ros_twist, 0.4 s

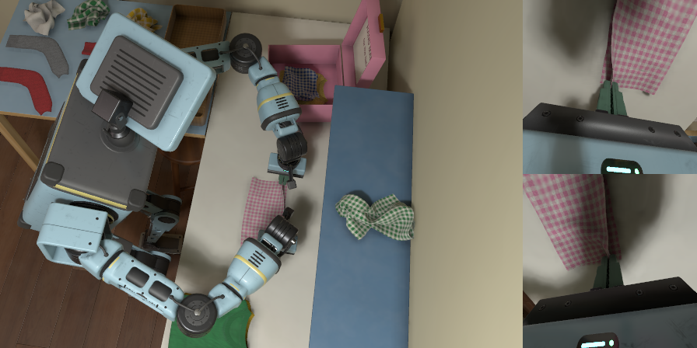R 531 -120 813, -10 7 -99, 100 0 -10, 2. L 532 115 814, -9 -6 -99, -100 1 9, 2. Base. Camera 578 -639 2399, -7 43 -90, 99 13 -1

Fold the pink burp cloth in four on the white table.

right_twist: {linear: {x: 0.007, y: 0.000, z: -0.020}, angular: {x: -0.11, y: -0.17, z: 0.00}}
right_gripper: {position: 0.000}
left_twist: {linear: {x: 0.004, y: 0.000, z: -0.022}, angular: {x: 0.10, y: -0.17, z: -0.02}}
left_gripper: {position: 0.000}
cmd_vel: {linear: {x: 0.000, y: 0.000}, angular: {z: 0.000}}
